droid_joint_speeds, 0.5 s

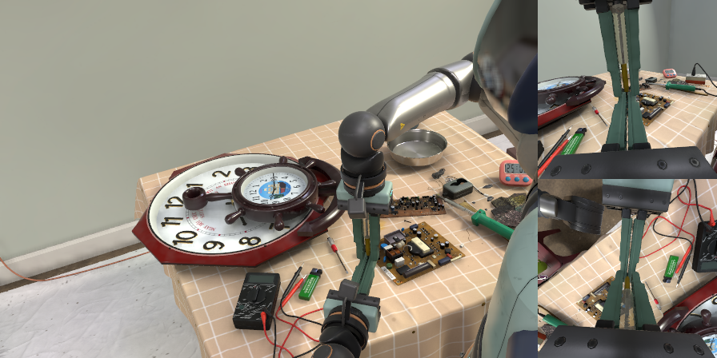R joints 98 63 -93 129 -84 91 -29, 333 -230 652, 0 0 -100, 100 9 0, 12. L joints 47 12 -86 96 -17 3 -115, 333 -233 629, 8 -100 -1, -100 -8 0, 2. Torso joints 24. Camera 115 408 1247, 44 -72 -53, -89 -44 -14

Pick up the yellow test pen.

[0.00, 0.00, 0.00, 0.00, 0.01, 0.00, 0.00, 1.00, 0.02, 0.00, -0.01, 0.01, 0.01, -0.01, 0.01, 0.67, 0.000]
